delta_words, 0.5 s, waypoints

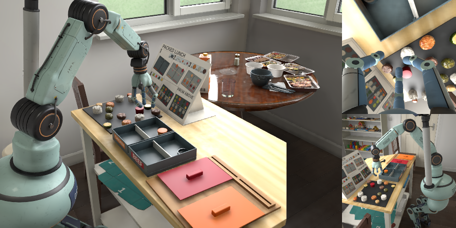R -125 654 1400, 7 100 -4, -89 8 44, 39, tips 0 -45 147, 17 9 147, -16 9 147. Base. Camera 752, 0 45 89, 100 0 0

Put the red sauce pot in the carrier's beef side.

R left 43 down 34 away 87 tipaway 1 tipleft 1 open 1t500500500i500500500m501500500 B500500500
